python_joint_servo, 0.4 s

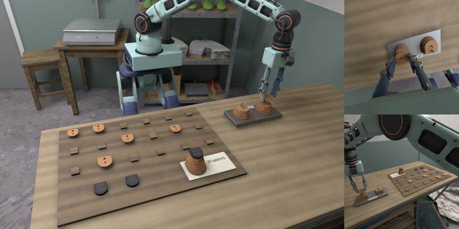R joints -34 53 -5 54 4 73 30, 584 349 925, 0 0 -100, 1 -100 0, 42. Torso joints 313. Base. Camera 1287 -323 1407, -78 29 -56, 33 94 2
arm.servo_j([-0.597, 0.931, -0.079, 0.941, 0.068, 1.268, 0.523])
arm.gripper.move(0.042)
torso.move(0.313)
base.move(0.000, 0.000, 0.000)

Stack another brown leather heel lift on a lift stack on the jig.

arm.servo_j([-0.590, 0.950, -0.077, 0.927, 0.074, 1.268, 0.524])
arm.gripper.move(0.034)
